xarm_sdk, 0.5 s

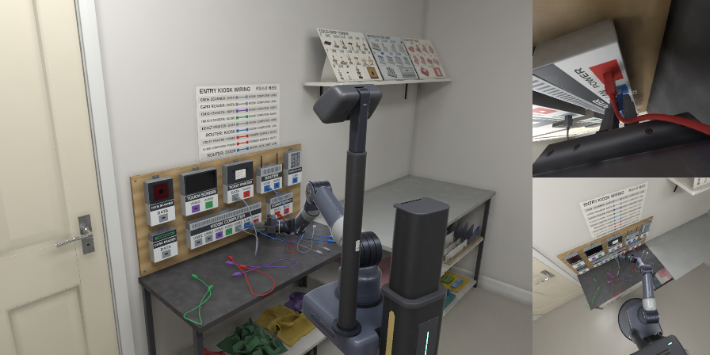R 743 76 87, 51 86 1, 1 1 -100, 11. Base. Camera -828 842 820, 85 -46 -27, -48 -88 0
arm.set_servo_cartesian([743.4, 75.5, 87.3, -89.4, -0.4, -30.6])
arm.set_gripper_position(82)
base.move(0.0, 0.0, 0.0)

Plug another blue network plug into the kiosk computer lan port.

arm.set_servo_cartesian([756.9, 79.3, 87.8, -89.5, -0.4, -30.9])
arm.set_gripper_position(0)
